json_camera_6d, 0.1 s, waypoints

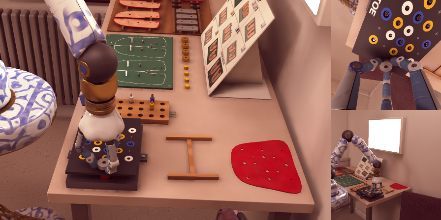R -135 116 924, -4 81 58, 100 3 3, 23, tips 0 -19 146, 17 9 146, -16 12 146. Base. Camera 702, 4 -81 -58
{"arm": {"position": [-0.135, 0.116, 0.924], "rotation": [-0.013, -0.581, 0.814, 0.999, 0.026, 0.034], "gripper": 0.023, "thumb": [0.000, -0.019, 0.146], "index": [0.017, 0.009, 0.146], "middle": [-0.016, 0.012, 0.146]}, "base": [0.000, 0.000, 0.000]}

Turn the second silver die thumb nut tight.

{"arm": {"position": [-0.136, 0.116, 0.923], "rotation": [0.426, -0.510, 0.747, 0.904, 0.278, -0.326], "gripper": 0.009, "thumb": [0.000, -0.008, 0.142], "index": [0.005, 0.002, 0.140], "middle": [-0.005, 0.003, 0.140]}, "base": [0.001, 0.001, 0.000]}
